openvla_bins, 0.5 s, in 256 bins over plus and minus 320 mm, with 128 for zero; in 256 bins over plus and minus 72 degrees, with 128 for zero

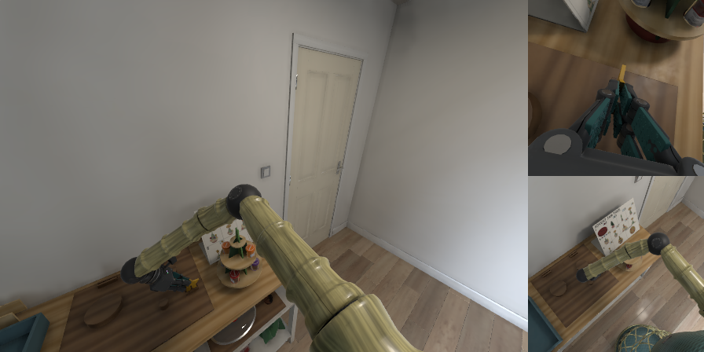R -357 482 783, 47 62 63, 58 33 -75, 5. Camera 829, 0 -92 -40

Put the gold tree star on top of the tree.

128 117 123 128 128 128 0
